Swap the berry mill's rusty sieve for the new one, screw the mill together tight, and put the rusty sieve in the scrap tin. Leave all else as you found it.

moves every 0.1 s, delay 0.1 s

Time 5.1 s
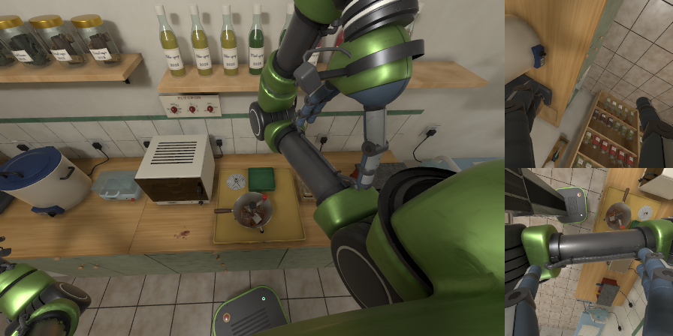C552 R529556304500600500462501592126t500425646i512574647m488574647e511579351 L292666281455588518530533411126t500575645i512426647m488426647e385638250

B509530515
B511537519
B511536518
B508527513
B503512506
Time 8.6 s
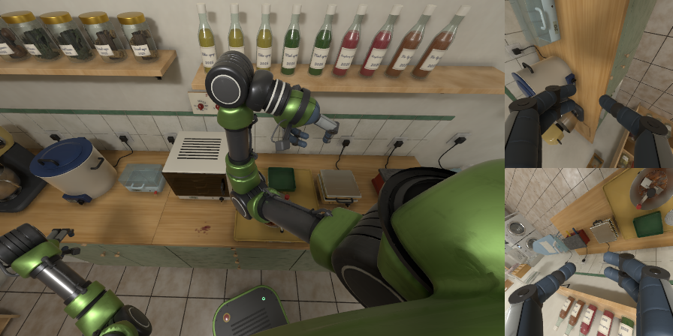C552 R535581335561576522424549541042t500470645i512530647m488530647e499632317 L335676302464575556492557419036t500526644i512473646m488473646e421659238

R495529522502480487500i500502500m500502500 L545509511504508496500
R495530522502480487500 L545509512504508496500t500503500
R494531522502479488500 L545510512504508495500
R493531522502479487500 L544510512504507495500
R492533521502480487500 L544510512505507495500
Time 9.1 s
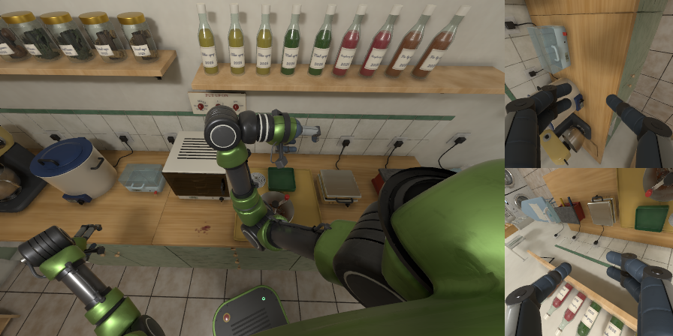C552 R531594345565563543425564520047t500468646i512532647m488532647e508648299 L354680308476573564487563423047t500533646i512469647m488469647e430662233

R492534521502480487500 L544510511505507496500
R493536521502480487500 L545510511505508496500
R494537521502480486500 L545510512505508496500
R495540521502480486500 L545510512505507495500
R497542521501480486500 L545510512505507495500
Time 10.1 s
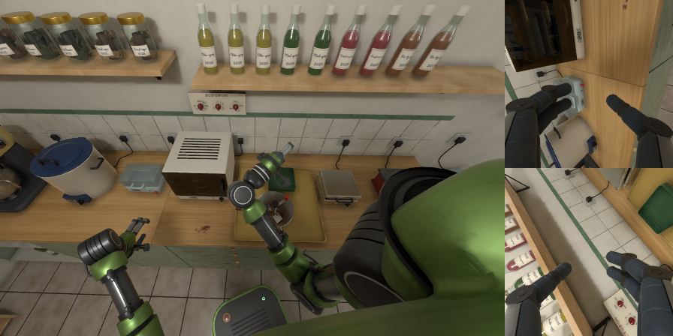C552 R527629365548535580456589487047t500468646i512532647m488532647e546663263 L392689319499565576481574436047t500533645i512469647m488469647e444663221

R505548514500479489500 L544510512504507494500
R504547512499478490500 L544510512504506494500
R502544511499477491500 L543510512504506494500
R499541509498477492500 L543511511503506494500
R497537508497477492500 L544511511503506494500
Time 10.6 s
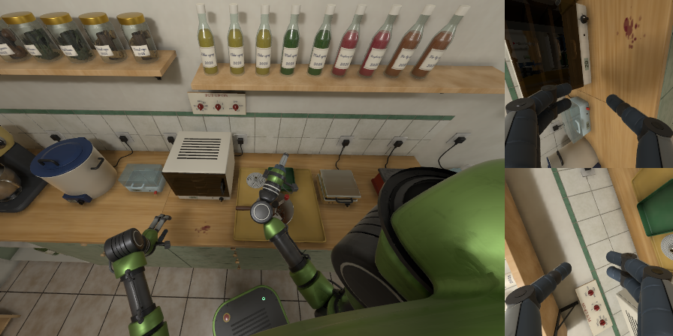C552 R527648371525530592476594475047t500468646i512532647m488532647e557660246 L410694325512561579482579441047t500533645i512469647m488469647e445663216

R493533508496477493500 L544510512503506494500
R490529508495477493500 L544510512503506494500
R488526509494477494500 L543510512503506493500
R486522509492478494500 L543511512502506493500
R486520510490479493500 L543511512502506493500
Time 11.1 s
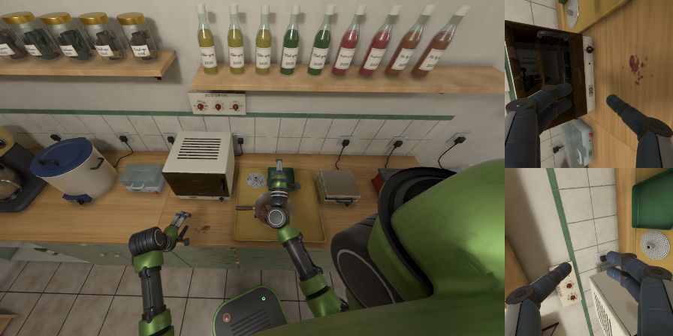C552 R522661376497536593496593464047t500468646i512532647m488532647e555659238 L429698331524556579485583446047t500533645i512469647m488469647e445663214

R487516511489480493500 L542510512502505494500
R492513509489485494500 L534508509502504495500
R496508506491489495500 L525505506501503496500
R496503504494492496500 L518504504501503497500
R497501503495494497500 L515503503
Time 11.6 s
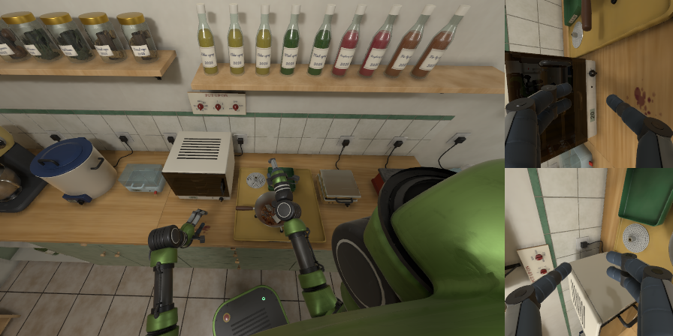C552 R518667379482550585513587452047t500468646i512532647m488532647e550660240 L443702335532553579488585448047t500533645i512469647m488469647e444663215

R498503502494495497500 L515502503501502498500
R499504503493495496500 L516503504500502497500
R501506504489494494500 L524505506500503496500
R503508505485493492500 L534508509501504495500
R506510503481493491500 L541510511501504494500
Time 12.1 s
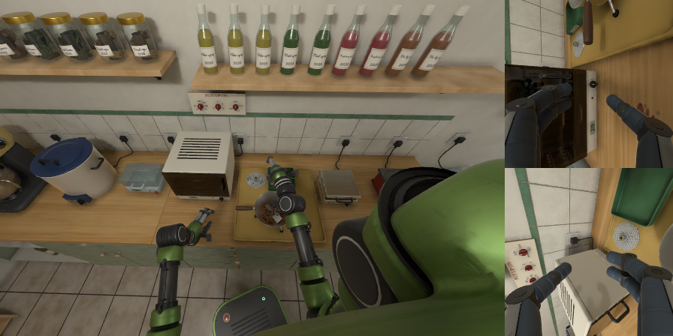C552 R517669381479562576524579443047t500468646i512532647m488532647e548661245 L452704338537550578490586450047t500533645i512469647m488469647e443663217

R509512499478494490500 L543510512500504493500
R511513493477495490500 L544510512500505493500
R512515487477497490500 L544510512500505493500
R512516482477498491500 L544510511500505493500
R511518477476498491500 L542509512500504493500
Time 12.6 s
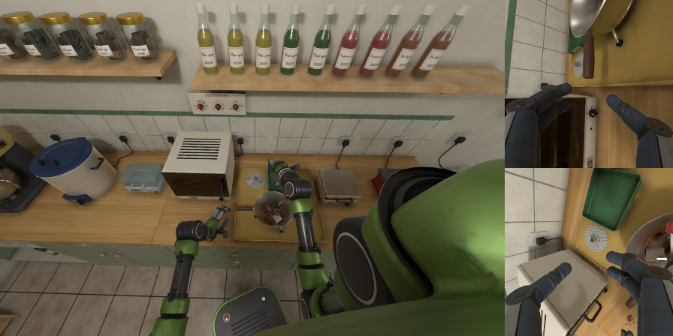C552 R522676378485585550538552423047t500468646i512532647m488532647e545663254 L471709343547546575495587450047t500533645i512469647m488469647e442663223

R510520473476498492500 L536508510500504494500
R509521469476498492500 L528507508500503496500
R508521465476499492500 L517504504
R508521463476498492500 L509501501500501499500
R507518465478498493500
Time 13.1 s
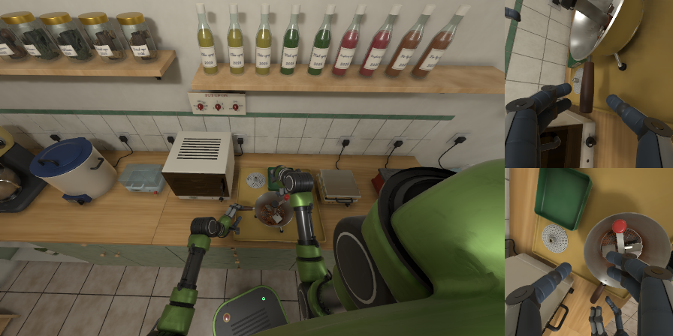C552 R526686364495598517544518412047t500468646i512532647m488532647e545663258 L482711346552543574498587450047t500533645i512469647m488469647e443663229

R505515469481498495500
R502509479488499497500
hold
R500501495498500499500
hold
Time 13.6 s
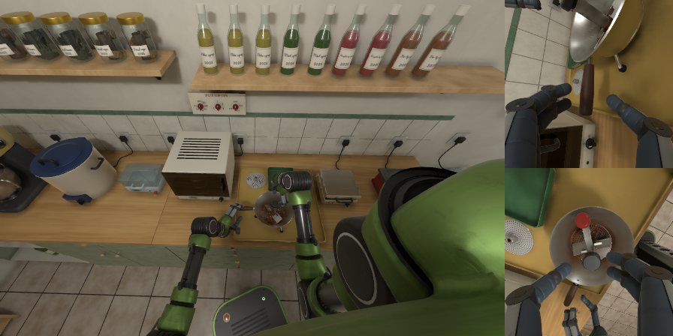C552 R527690356500600500546500411047t500468646i512532647m488532647e545663259 L483711347552543573498587450047t500533645i512469647m488469647e443663229

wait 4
L499499498
hold
R499499498 L499499498
hold
hold
hold
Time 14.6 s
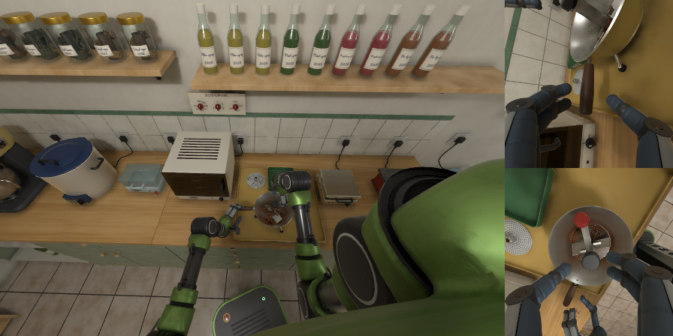C552 R527690355500600500546500411047t500468646i512532647m488532647e545663259 L482711346552543573498587450047t500533645i512469647m488469647e443663229

R498504497500501500500 L501501502
R496509496 L503503506t500493498i500505499m500505499
R493515494500503500500 L506506512500499499500t500497500i500502500m500502500
R492519494500504500500t500501500 L508508515t500490498i500508499m500508499
R493521495500504500500t500505499i500496499m500496499 L507507515t500500501i500501500m500501500
R495520496500504500500t500501500i500499500m500499500 L506506512500499500500t500502501i500499501m500499501
